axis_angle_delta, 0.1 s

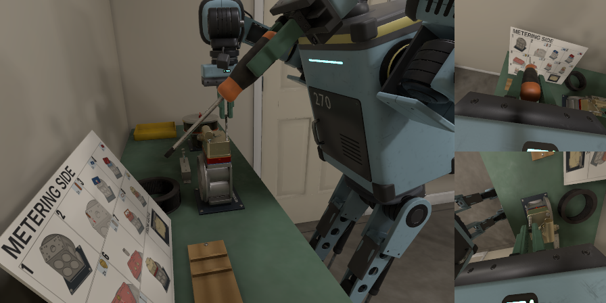R 413 24 1113, 0 -2 -100, 100 0 0, 10. L 443 363 1253, 73 0 -68, 0 -100 0, 29. Base. Camera 556 735 1276, -19 -92 -35, -98 21 -3

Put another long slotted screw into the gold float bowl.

right position: 0.0 0.0 -0.6; gripper: 0.0
left position: 0.0 0.0 0.0; rotation: -0.08 -0.99 0.10 0.1; gripper: 1.1
base: 0.0 0.0 0.0
